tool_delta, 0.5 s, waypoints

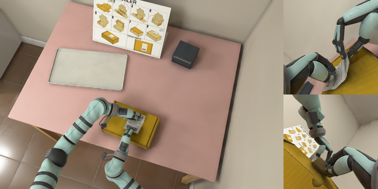R -55 1194 305, 33 55 77, 25 -83 49, 0, tips 13 35 104, 18 43 105, 4 44 104. L -31 1209 366, 47 88 -4, -88 47 7, 2, tips 13 -33 103, 18 -48 105, 3 -48 105. Base. Camera 2080, 0 93 38, 100 0 0

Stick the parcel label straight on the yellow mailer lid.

R500504501500500500509t500492500i500509500m499508501 L501502505500500500518t502518503m500500499 B500500500
